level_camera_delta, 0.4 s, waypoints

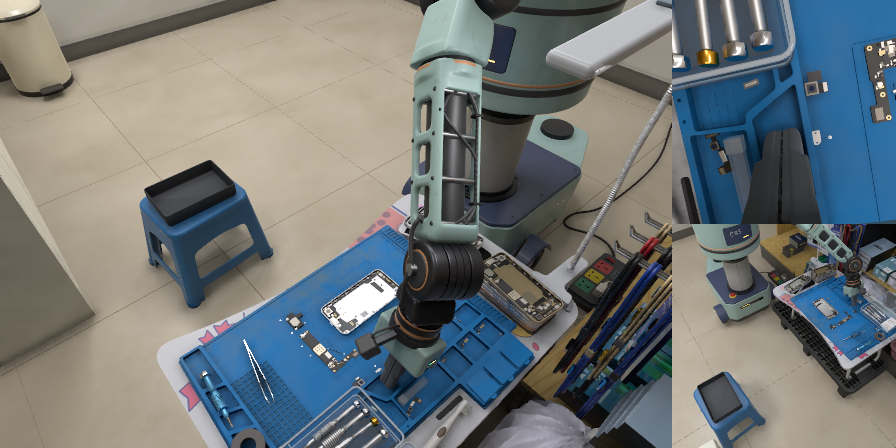R 65 665 308, -26 94 -22, -63 0 77, 0. Camera 1083, -1 71 70, 100 1 0

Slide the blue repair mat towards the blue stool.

R495498507
